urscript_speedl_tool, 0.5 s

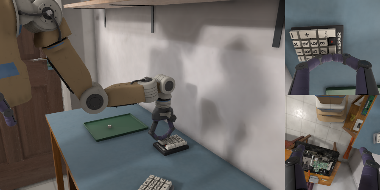R -291 179 355, 0 100 0, 72 0 69, 126, tips 0 -74 146, 0 74 147. L 79 480 883, 0 100 0, -89 0 -47, 0, tips 0 7 131, 0 -6 131. Base. Camera 514, 0 31 95, 100 0 0

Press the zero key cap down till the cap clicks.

speedl(in_tool([0.001, -0.001, 0.000, 0.00, 0.00, 0.00]), a=5) # right
rq_move(0) # right
set_thumb([0.000, 0.000, 0.000]) # right
set_index([0.000, 0.000, 0.000]) # right
speedl(in_tool([0.001, 0.002, 0.026, 0.00, 0.00, 0.00]), a=5) # left
rq_move(254) # left
set_thumb([0.000, -0.004, -0.004]) # left
set_index([0.000, 0.012, -0.007]) # left
set_base([0.000, 0.000, 0.000])
